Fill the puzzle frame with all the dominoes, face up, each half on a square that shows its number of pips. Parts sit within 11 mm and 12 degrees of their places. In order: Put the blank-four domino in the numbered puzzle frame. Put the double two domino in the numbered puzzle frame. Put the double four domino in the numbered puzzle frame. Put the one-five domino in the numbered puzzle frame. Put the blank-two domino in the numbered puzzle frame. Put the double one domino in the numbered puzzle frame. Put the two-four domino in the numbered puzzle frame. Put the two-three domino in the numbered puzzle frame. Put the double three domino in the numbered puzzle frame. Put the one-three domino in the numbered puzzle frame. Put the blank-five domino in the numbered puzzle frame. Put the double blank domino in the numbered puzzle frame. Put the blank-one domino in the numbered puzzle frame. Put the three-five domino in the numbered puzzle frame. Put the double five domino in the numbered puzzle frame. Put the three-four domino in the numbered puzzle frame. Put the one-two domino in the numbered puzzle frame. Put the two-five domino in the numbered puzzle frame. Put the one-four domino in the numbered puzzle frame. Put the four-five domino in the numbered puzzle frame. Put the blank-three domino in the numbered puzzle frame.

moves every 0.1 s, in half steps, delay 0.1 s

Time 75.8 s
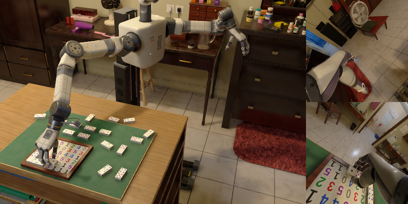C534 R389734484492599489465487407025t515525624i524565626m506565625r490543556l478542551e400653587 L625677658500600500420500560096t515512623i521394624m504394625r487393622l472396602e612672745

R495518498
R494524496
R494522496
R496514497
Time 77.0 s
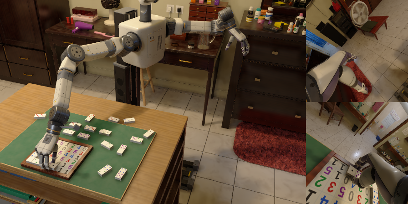C534 R388739483493599488467486407026t515525624i524565625m506566625r490543556l478542551e402656585 L625677658500600500420500560096t515512623i521394624m504394625r487393622l472396602e612672745

R500498500t500495500i500505500m500505500
R500488500t500490501i500511500m500510500r500500503l500499501
R500474500500502500500t500490501i500508500m500507500r500498506l501498505
R511466508502512499500t500498500r500497507l500499504
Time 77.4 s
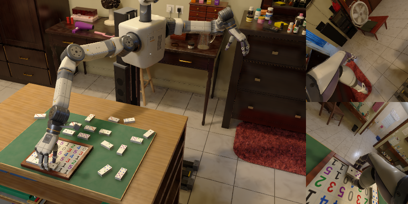C534 R389738483493599488466486407041t515518624i524574626m506574626r490543557l478541552e402656585 L625677658500600500420500560096t515512623i521394624m504394625r487393622l472396602e612672745

R527466518504524498500i499500500r500499504l501498504
R554476533504548496500r500500502l501498503
R577484547506570495500r500500502l501499503
R595490558506586495500r500499503
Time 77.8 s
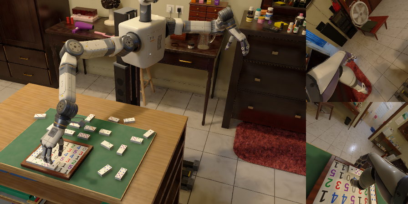C534 R396732488493599492444489418043t515518624i523576626m506576626r490541563l479538557e401651587 L625677658500600500420500560096t515512623i521394624m504394625r487393622l472396602e612672744

R603494565505596493500r500500502
R609498571505602493500r500499501l500500501
R612502574503604492500
R600504567504592494500
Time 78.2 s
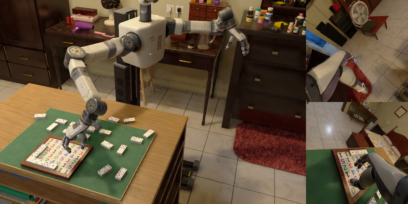C534 R417730502495600499404495471043t515518624i523576626m506576626r490540566l479539559e405657582 L625677658500600500420500560096t515512623i521394624m504394625r487393622l472396602e612672744

R584504557503576496500
R570506548504566498500
R563510542503560496500
R555520535501550497500e532526480
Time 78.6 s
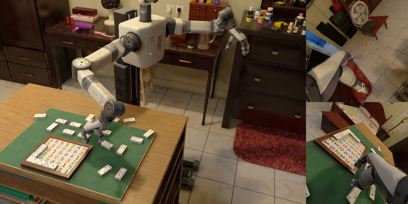C534 R434731513497600501403497524043t515518624i523576626m506576626r490540566l479539559e413670575 L625677658500600500420500560096t515512623i521394624m504394625r487393622l472396602e612672744

R545526529502540499500e528508484
R542530526502536499500e529502481
R534528523500532500500
R526522516500524500500
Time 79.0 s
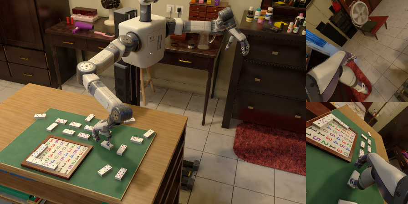C534 R443736519498600501414498551043t515518624i523576626m506576626r490540566l479539559e420673571 L625678658500600500420500560096t515512623i521394624m504394625r487393622l472396602e612672745

R515514513502514499500
R507506505
hold
hold
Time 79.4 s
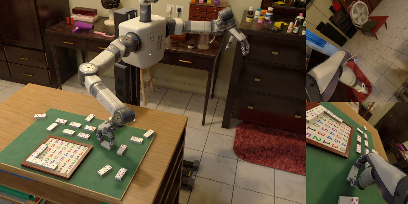C534 R446739521498600502419498559043t515518624i523576626m506576626r490540566l479539559e422674570 L625677658500600500420500560096t515512623i521394624m504394625r487393622l472396602e612672744

R500502500t500494500i500506500m500506500
R499504498t500485500i500515500m500515500
Rm500514500
hold
hold
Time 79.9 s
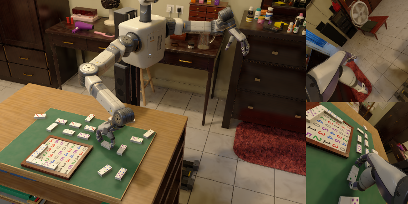C534 R446739521498600502419498559068t515506624i523588626m507588626r490540566l479539559e422674570 L625677658500600500420500560096t515512623i521394624m504394625r487393622l472396602e612672744

hold
hold
R500502500
R500512500498502501500
R501520502
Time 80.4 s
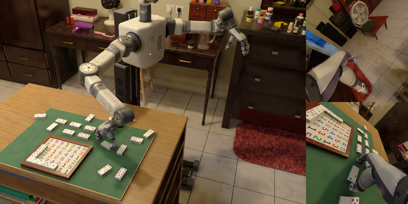C534 R446739521498600502419498559073t515503624i523590626m507591626r490540566l479539559e422674570 L625677658500600500420500560096t515512623i521394624m504394625r487393622l472396602e612672744

R501518502500500500500
R500512500
hold
hold
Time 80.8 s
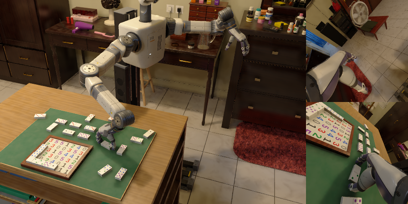C534 R446743521498600501419498559073t515503624i523590626m507591626r490540566l479539559e423675570 L625677658500600500420500560096t515512623i521394624m504394625r487393622l472396602e612672744

hold
Rt500507501i500496500m500495500
hold
Rt500505500i500496500m500495500
Rt500502500i500496500m500495500
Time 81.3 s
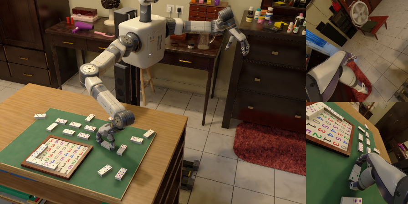C534 R446743521498600501419498559064t515508625i523587626m506587626r490540566l479539559e423675570 L625677658500600500420500560096t515512623i521394624m504394625r487393622l472396602e612672744

Rt500502500i500496500m500495500
Rt500503500i500496500m500495500
Ri500496500m500499500
Rt500498500i500495500
Rt500502500i500499500m500498500
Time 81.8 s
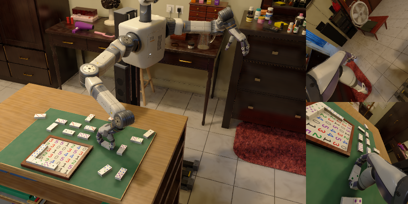C534 R446743521498600501419498559058t515510625i523582626m506582626r490540566l479539559e423675570 L625677658500600500420500560096t515512623i521394624m504394625r487393622l472396602e612672744

Rt500507500i500498500m500495499r500501498l500501499
Rt501513499i500497500m500494499r500500497l501500497
Rr500500497l501501497
R500490500t500512499i500494500m500493499r500500497
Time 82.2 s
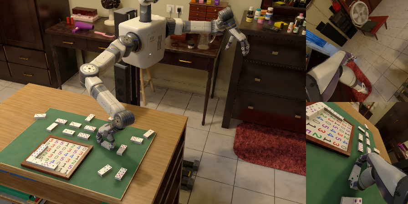C534 R446743521498600501419498559056t515510625i524582626m507581626r490540564l479539557e423675570 L625677658500600500420500560096t515512623i521394624m504394625r487393622l472396602e612672744

R500474500i500494499r500500497l501501498
R500470500r500500497l500500498
R501482502r500500497l500500498
hold
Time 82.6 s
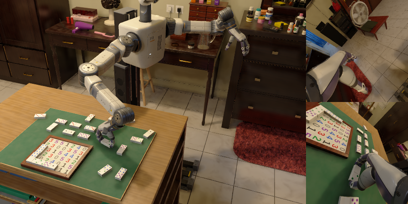C534 R446738521498600501419498559056t515510625i524581625m507581626r490540560l479540554e422674570 L625677658500600500420500560096t515512623i521394624m504394625r487393622l472396602e612672744

Rt501512499i499495500r500501497l500501498
hold
R495492498500496500500
R484476495500488500500r500501499l500501499e487480504
